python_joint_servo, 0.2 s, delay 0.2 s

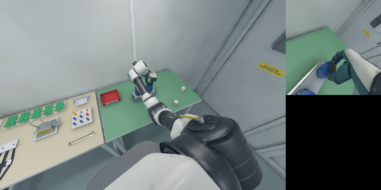R joints 34 13 73 -25 -99 74, 523 -435 146, 1 1 -100, 5 -100 -1, 32, tips 15 23 124, 23 70 125, 6 70 125, -10 40 66, -21 39 59. Torso joints 453. Base. Head -34 50. Camera 56 -47 701, 53 -36 -77, -56 -83 0
arm.servo_j([0.600, 0.227, 1.270, -0.443, -1.734, 1.299])
arm.gripper.move(0.032)
arm.move_thumb(0.015, 0.023, 0.124)
arm.move_index(0.023, 0.070, 0.125)
arm.move_middle(0.006, 0.070, 0.125)
arm.move_ring(-0.010, 0.040, 0.066)
arm.move_little(-0.021, 0.039, 0.059)
torso.move(0.453)
base.move(0.000, 0.000, 0.000)
head.move(-0.597, 0.874)

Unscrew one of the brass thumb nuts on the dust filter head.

arm.servo_j([0.868, 0.192, 0.800, -0.483, -1.935, 1.893])
arm.gripper.move(0.021)
arm.move_thumb(0.015, 0.030, 0.124)
arm.move_index(0.023, 0.065, 0.125)
arm.move_middle(0.006, 0.063, 0.125)
arm.move_little(-0.021, 0.039, 0.060)
